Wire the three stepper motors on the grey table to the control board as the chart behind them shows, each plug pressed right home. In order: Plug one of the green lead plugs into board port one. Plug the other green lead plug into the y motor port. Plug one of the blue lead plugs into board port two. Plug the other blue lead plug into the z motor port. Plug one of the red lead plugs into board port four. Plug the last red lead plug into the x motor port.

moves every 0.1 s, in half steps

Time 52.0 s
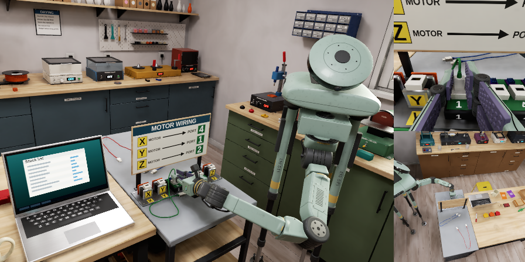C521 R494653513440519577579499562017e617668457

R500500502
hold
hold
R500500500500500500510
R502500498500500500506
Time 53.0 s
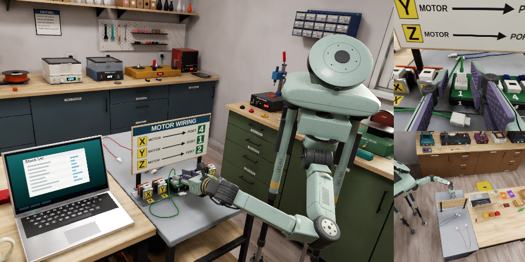C521 R499649506433525570572500569038e626662453

R508486485490466488500
R506488489490466488500
R506486489492464487500
R508486489492464487500
R508486489492464485500
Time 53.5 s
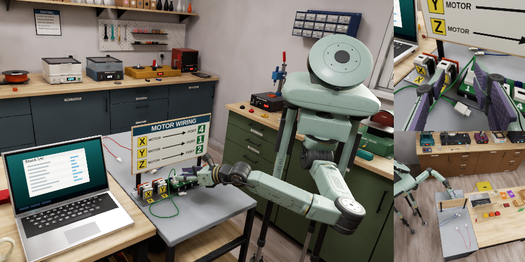C521 R501646502419538544547500588044e636634446

R508488489494464485500e509384505
R506488487496464485500
R506488487496464485500
R506486487498462484500
R503490490499464482500
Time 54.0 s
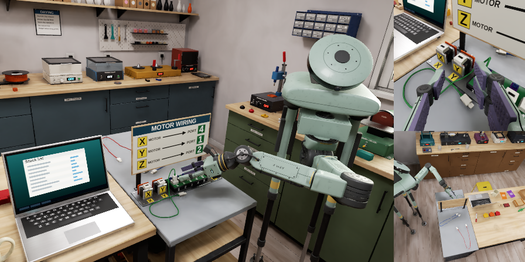C521 R503642499415551515517500599044e635613448

R501498494497468477500
R498504498498472471500
R494510501501476468500e442462522
R492512503503478468500e434482521
R493514503503480468500e436484523
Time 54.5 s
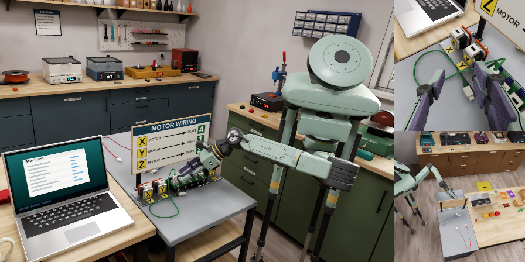C521 R502644499429570495492499600044e622603453

R493512503503478466500e433484527
R493514503505478466500e432504522
R493514503507478469500e434506525
R492514503509478467500
R493514503509478467500
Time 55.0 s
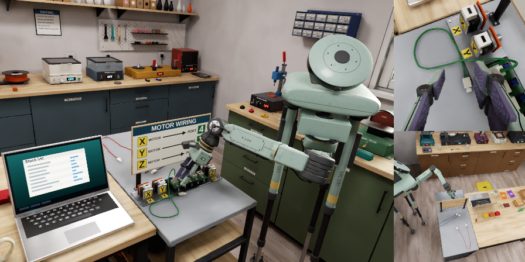C521 R500647499455589488473499596044e605602460

R493512503511480469500
R493512503510480471500
R493512503512478471500
R493512505513478469500
R493512505514478472500
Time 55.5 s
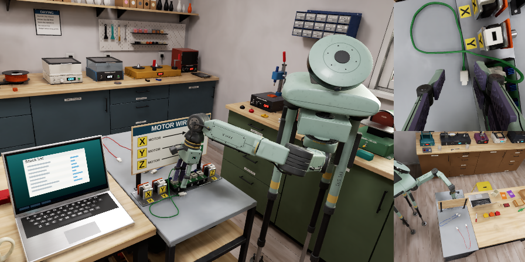C521 R498650500483598492455500589044e591602469

R493512505516480474500
R493510503516482476500
R495510503511486479500
R497508504508490485500e479500521
R498504502503494492500
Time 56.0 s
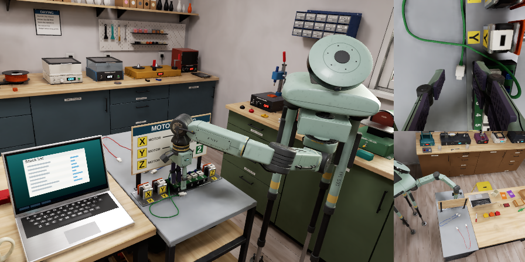C521 R497653501504600503442500582044e581605476

hold
R500500500
hold
R500500500500500502480
R500504500
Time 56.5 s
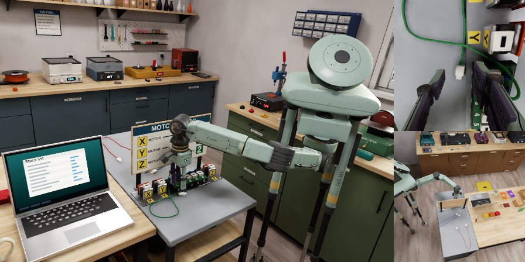C521 R497653501504600503441500581041e581604477

R500508500
R498512498502498500500
R498512498
R500512500
R500512502
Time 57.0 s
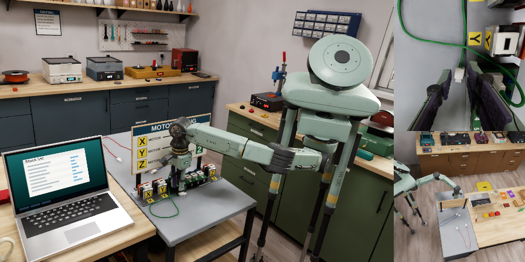C521 R497656501504600504441499580024e581606476

R500512500
R500512500
R502512500
R502514500
R500514500
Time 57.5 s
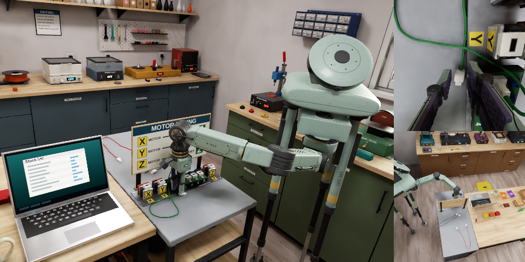C521 R497659501504600504441499580024e581607475

R500512500
R500512500
R500510500
R500512500
R500512500
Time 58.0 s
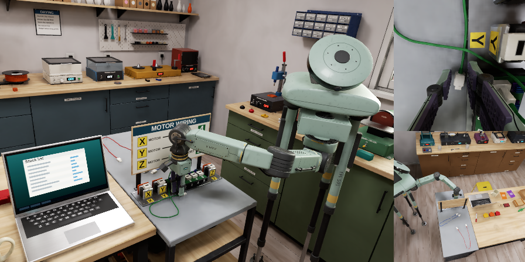C521 R497663501504600504441499580024e581608474

R500512500
R500510502
R502512502
R502512500
R500508500
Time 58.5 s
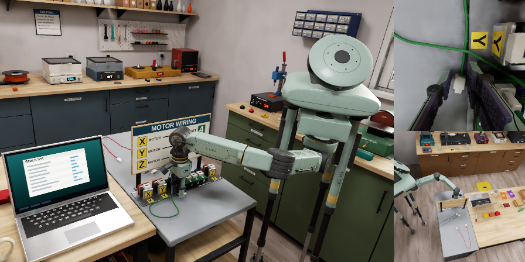C521 R497665501504600504441499580024e582610474

hold
R500506500
R500500500500500500500
hold
hold
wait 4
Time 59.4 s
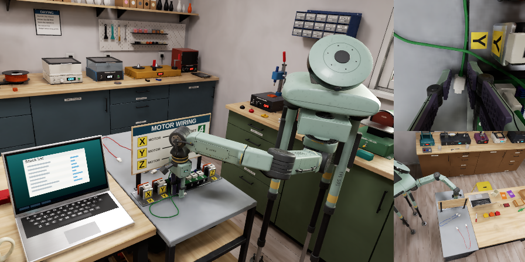C521 R497665501503600504441499580024e582610474

R500500500498500498500
R500502500498500498476
hold
R500502500
hold
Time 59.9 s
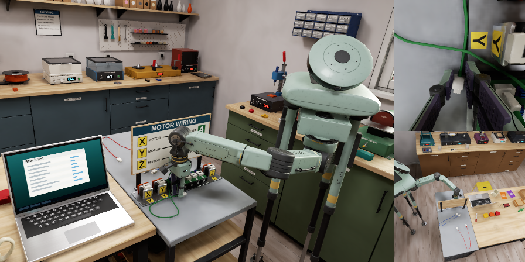C521 R497665502504600503441500580018e581610474

hold
hold
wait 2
R509500495
R518498488
R529498482
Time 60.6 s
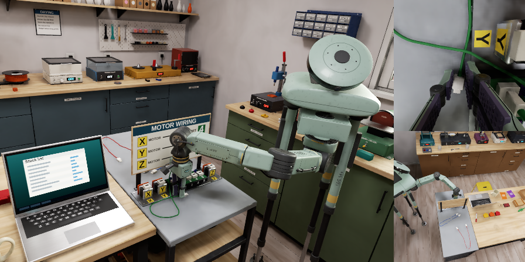C521 R499665501504600503441500580017e583609473

R533498479
R531498480500500498500
R524500485500500498510
R513502492
hold
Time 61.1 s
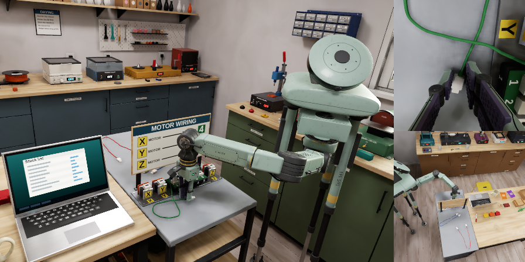C521 R506665496505600503441500580023e589608468

hold
hold
hold
hold
R498500500501512496500
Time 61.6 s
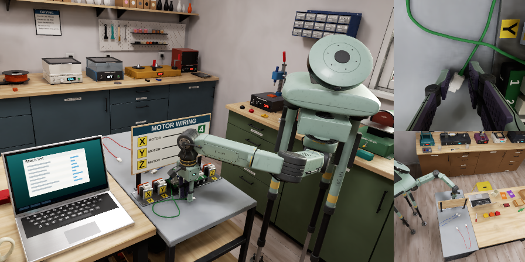C521 R506665496505600503441501581028e589608468

R498500500503524494500
R498500502505530493500
R498500502503530492500
R498502502503530492500
R498504500503530492500
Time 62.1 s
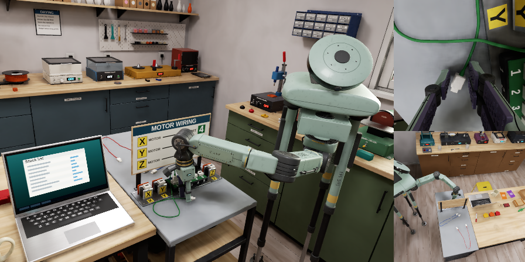C521 R505665496513599504464501593028e585610470

R498504500503530492500
R498502500503528494500
R500502502503518496500
R500504500
hold
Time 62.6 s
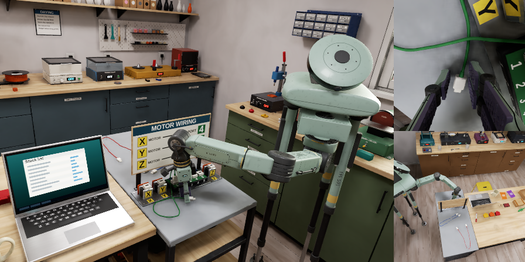C521 R505666497517598503480500598028e582612473

hold
R500502500500500500472
hold
hold
hold
hold
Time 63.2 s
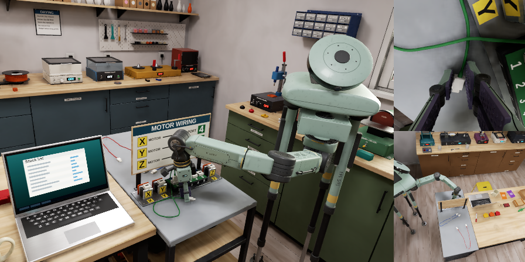C521 R505666497517598504480500598018e582612473

hold
hold
hold
R500498500500500500510
R500496500500502500500
R500496500500512500500
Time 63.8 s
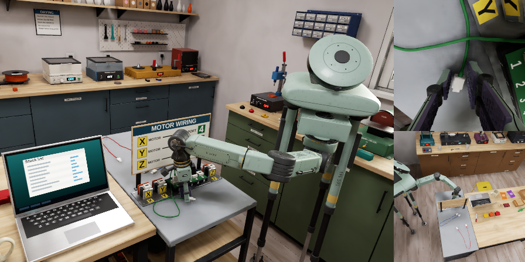C521 R505665496517598503482500598027e582612473

R500498502500524500500
R502500502498530500500
R501500504498532500500
R500500502500520500500
hold
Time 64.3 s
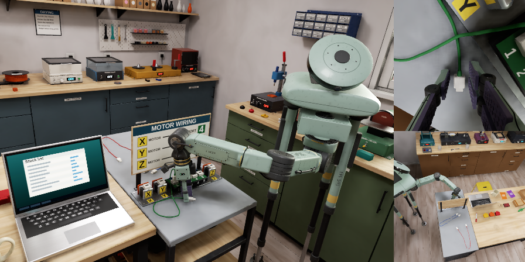C521 R505665497517598499503500600028e581611473

R500500500
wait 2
R500502500
R502504500500500500472
hold
R500502500
